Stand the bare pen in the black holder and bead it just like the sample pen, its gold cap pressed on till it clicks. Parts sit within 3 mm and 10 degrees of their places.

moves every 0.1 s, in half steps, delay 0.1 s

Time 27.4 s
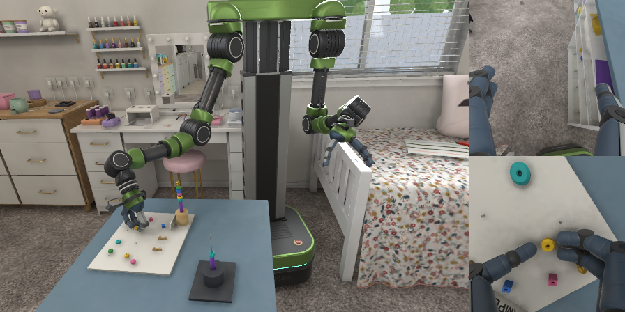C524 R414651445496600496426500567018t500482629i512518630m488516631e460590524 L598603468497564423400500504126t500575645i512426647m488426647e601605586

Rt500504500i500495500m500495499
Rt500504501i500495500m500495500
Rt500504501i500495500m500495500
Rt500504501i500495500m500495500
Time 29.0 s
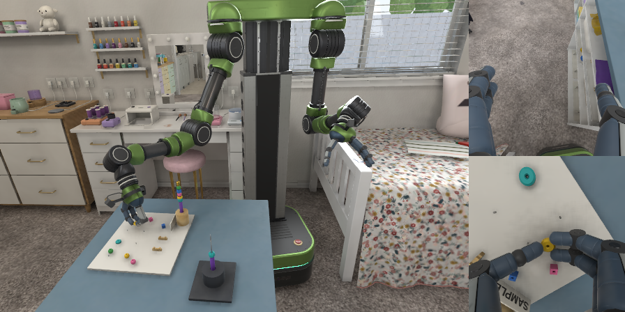C524 R415644444496600496426500567007t500487629i512512631m488511631e461591523 L598603468497564423400500504126t500575645i512426647m488426647e601605586

R583448442
R598448429
R607448424
R608448422
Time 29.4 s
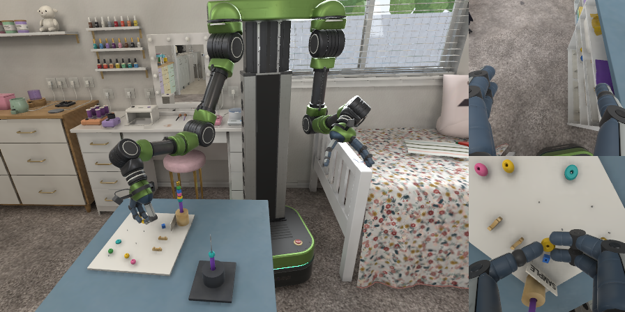C524 R430636433496600497426499567007t500487629i512512631m488511631e466590519 L598603468497564423400500504126t500575645i512426647m488426647e601605586

R610446421
R610446421
R610446421
R610448421
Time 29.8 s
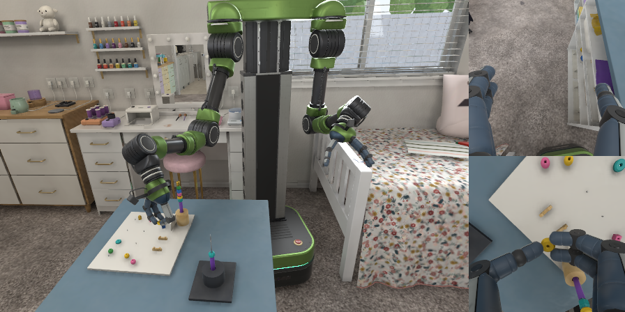C524 R447628420496600497426499567007t500487629i512512631m488511631e471587511 L598603468497564423400500504126t500575645i512426647m488426647e601605586

R609446419
R610446421
R610446421
R611446423
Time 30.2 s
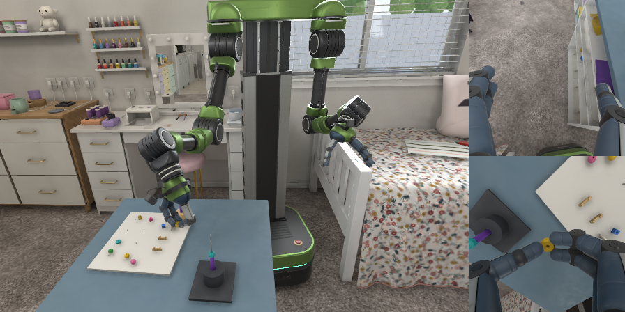C524 R464619407496600497426499567007t500487629i512512631m488511631e476581502 L598603468497564423400500504126t500575645i512426647m488426647e601605586

R603450425
R595454432
R578462446
R558470462
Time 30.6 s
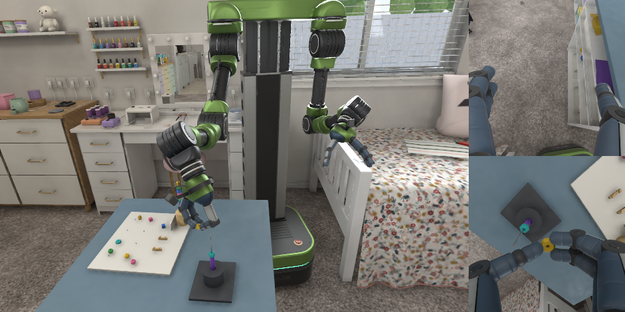C524 R480612395496600497426499567007t500487629i512512631m488511631e482574492 L598603468497564423400500504126t500575645i512426647m488426647e601605586

R535480477498500499500
hold
hold
hold
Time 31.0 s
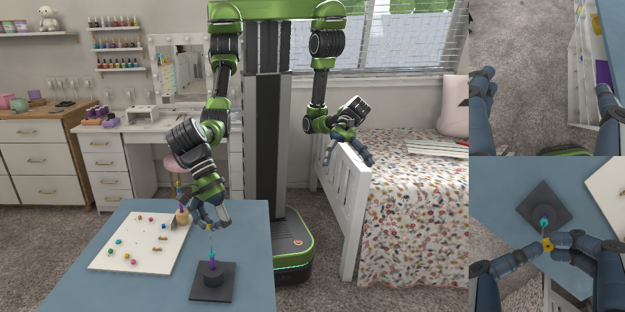C524 R484610392497600496426500567007t500487629i512512631m488511631e484571490 L598603468497564423400500504126t500575645i512426647m488426647e601605586

hold
R501502498497500497500
R502506493494500495500t500501501i500498499m500498499
R502512491494500493500
R500512492494500493500
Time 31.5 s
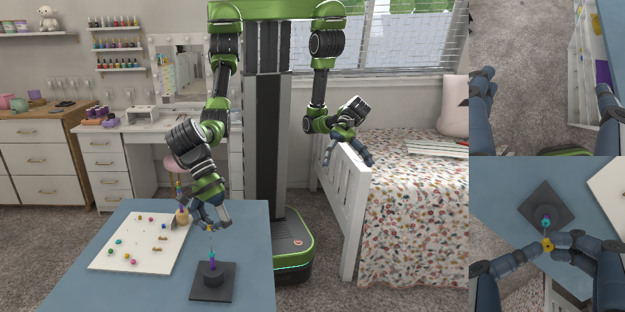C524 R484611391498600495426502567007t500487629i512512631m488511631e484571490 L598603468497564423400500504126t500575645i512426647m488426647e601605586

R501514496
R499514498
R500516500
R501520502
